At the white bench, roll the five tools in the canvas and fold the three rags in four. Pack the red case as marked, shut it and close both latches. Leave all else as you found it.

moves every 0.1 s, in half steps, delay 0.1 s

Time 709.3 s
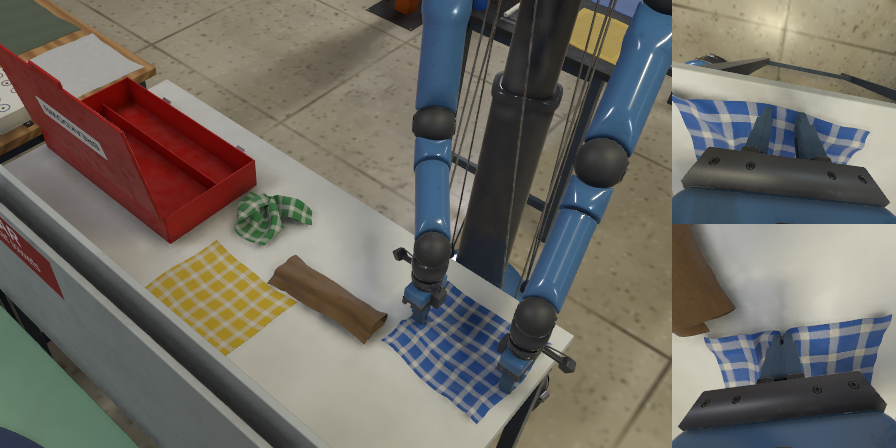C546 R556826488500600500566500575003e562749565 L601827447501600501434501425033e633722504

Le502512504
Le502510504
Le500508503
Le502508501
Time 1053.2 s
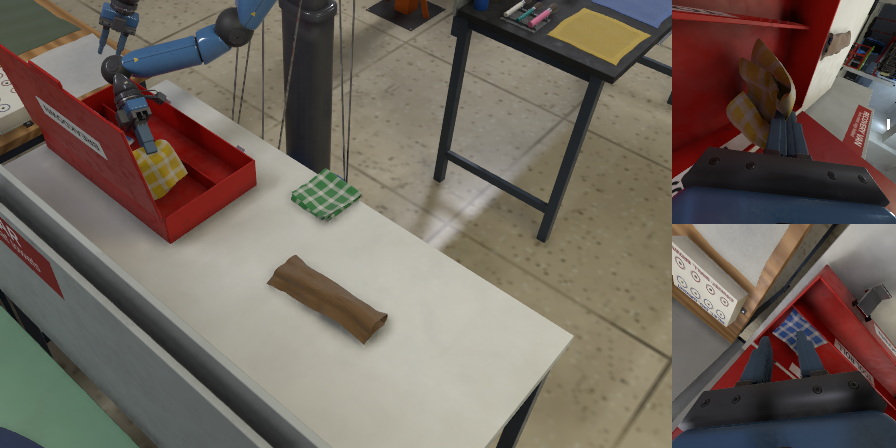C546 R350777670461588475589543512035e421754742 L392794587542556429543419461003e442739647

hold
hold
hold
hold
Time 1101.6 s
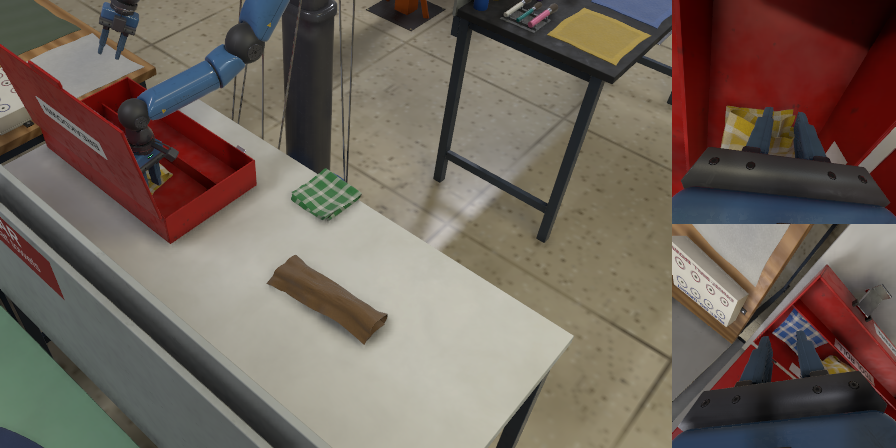C546 R350777670461589475589543512035e421754742 L389819583500600500445500416031e450739629

L508510509
L505514507
L500516503
L500512500
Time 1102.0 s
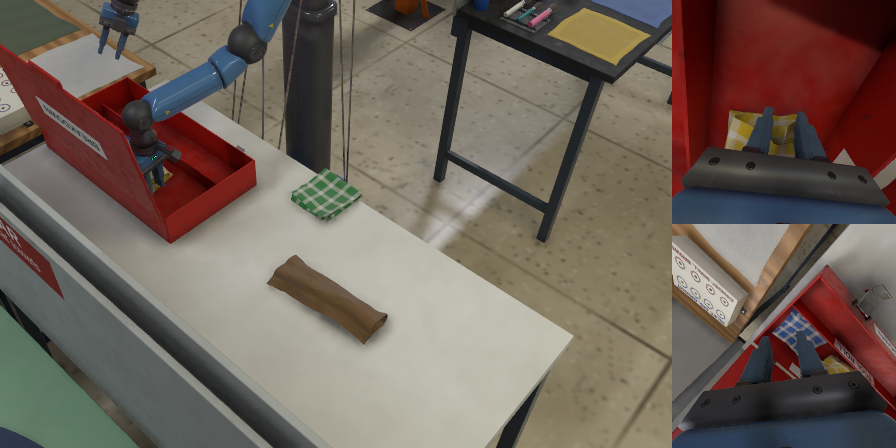C546 R350777670461588475589543512035e421754742 L390822585500600500445500416031e452740630

L500508500
L500504500
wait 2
L500500500
L500504500
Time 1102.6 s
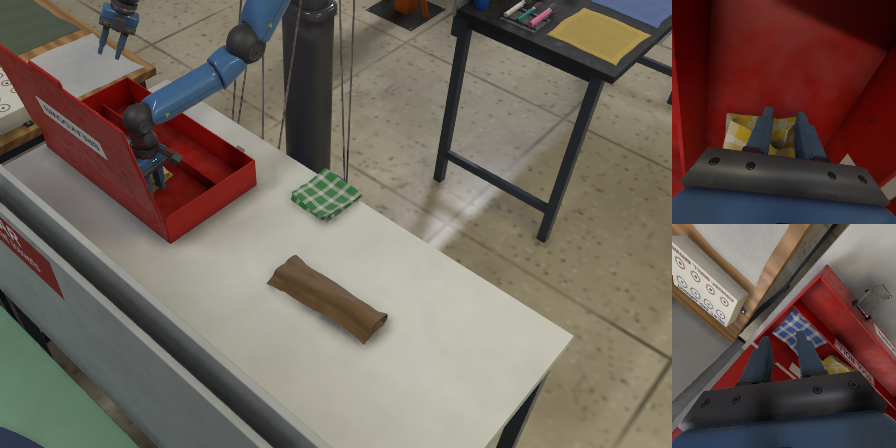C546 R350777670461588475589543512035e421754742 L390824584500600500445500416031e451740629

L500506500500502500500
L500508500
L498508499
hold
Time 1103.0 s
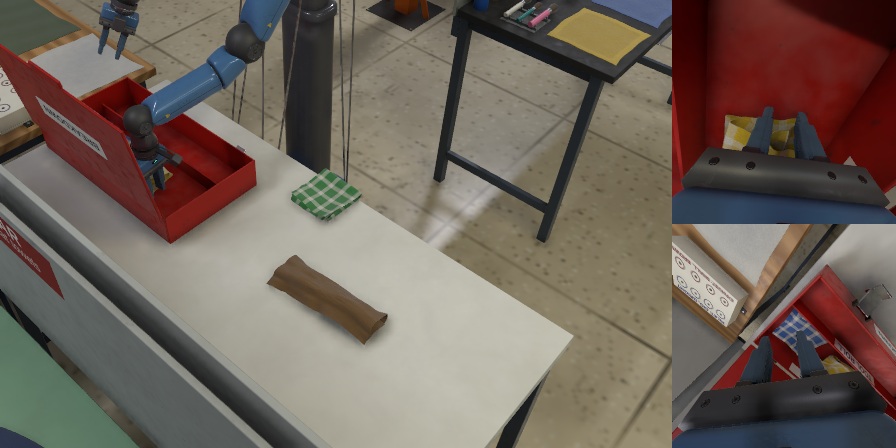C546 R350777670461588475589543512035e421754742 L390825584500600500444500417031e451739629

L502500501
hold
hold
L502500501
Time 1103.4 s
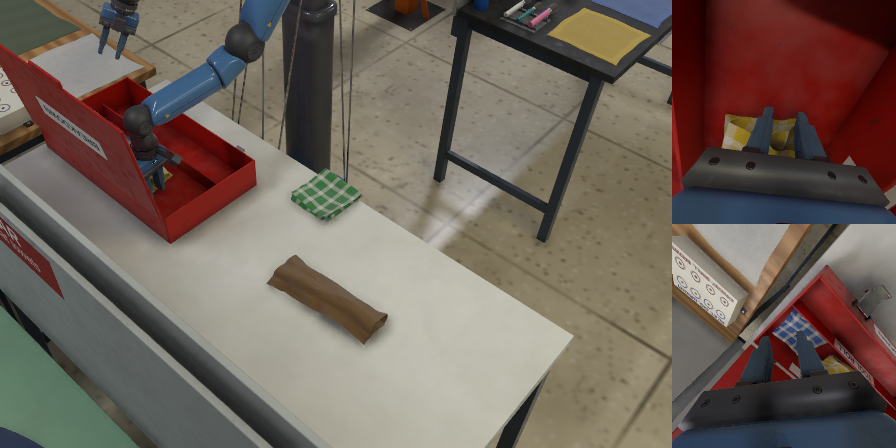C546 R350777670461588475589543512035e421754742 L390825584500600500444500417032e450739629

hold
hold
hold
L501502498
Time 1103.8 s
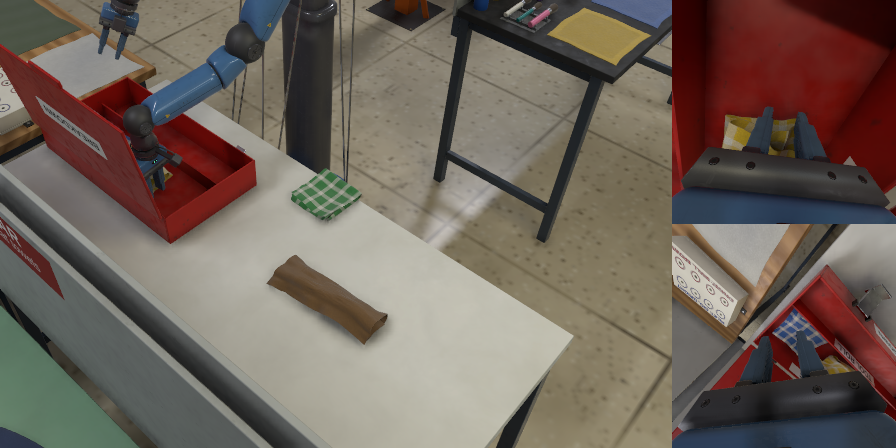C546 R350777670461588475589543512035e421754742 L390825584500600500444500417032e451739629

L501504498
L500504500
L502506501500500500492
hold
hold
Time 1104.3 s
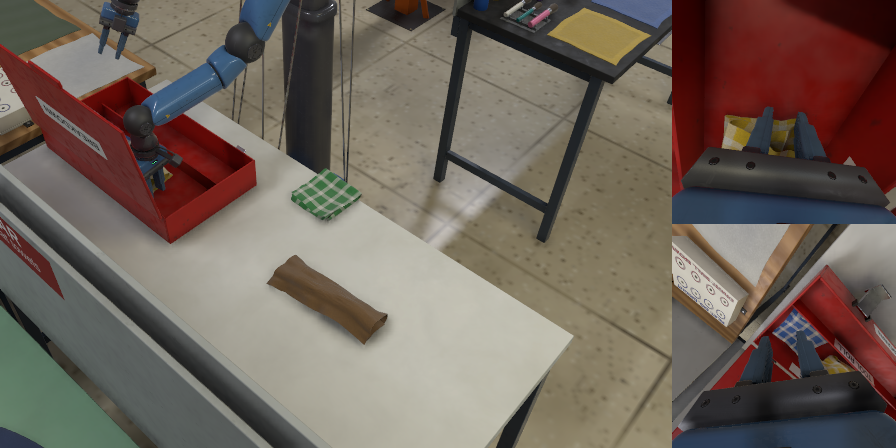C546 R350777670461588475589543512035e421754742 L390825584500600500444500417031e450739629

hold
hold
hold
L502506501500500500496
hold
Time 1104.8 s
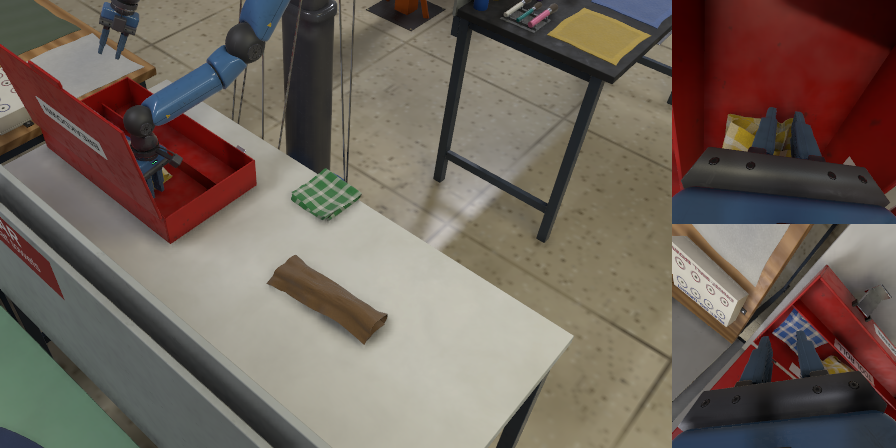C546 R350777670461588475589543512035e421754742 L390825584500600500444499417024e451739629

hold
hold
L502504501501500498494
hold
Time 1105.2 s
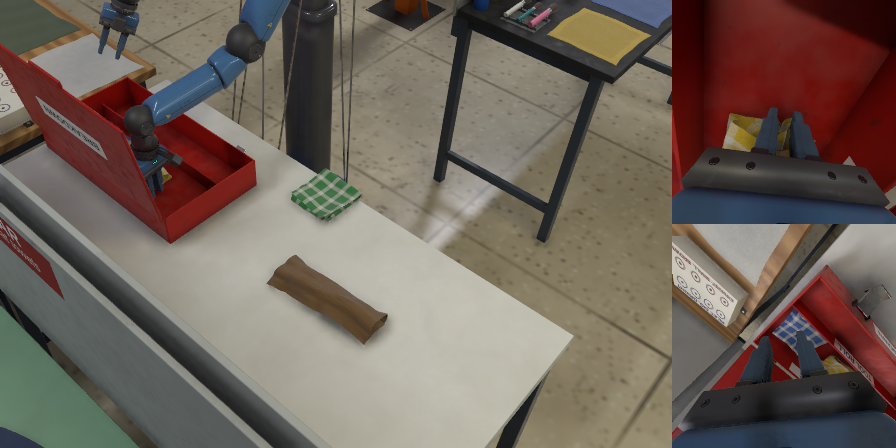C546 R350777670461588475589543512035e421754742 L390825584499600500444499417015e451739629

L503506500
hold
L502506501500500500496
hold
hold
